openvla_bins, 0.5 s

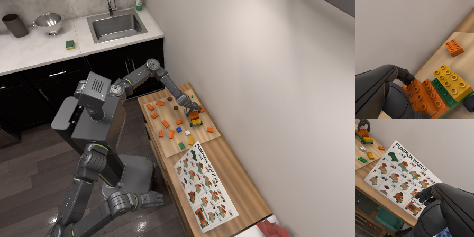R -125 363 855, -2 55 84, 94 -27 20, 81, tips 13 -10 103, 18 89 104, 3 90 105, -11 90 102, -24 88 86. L 122 -41 1432, -2 54 84, -96 22 -16, 57, tips 13 -5 104, 20 -75 105, 6 -75 105, -8 -36 47, -18 -36 43. Base. Camera 2068, 2 -55 -83

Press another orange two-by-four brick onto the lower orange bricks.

128 128 128 128 128 128 255 128 128 128 128 128 128 128 128 128 128 128 128 128 128 128 128 132 136 128 132 127 135 128 128 128 128 129 127 128 129 128 128 128 128 128 128 128 128 128 128
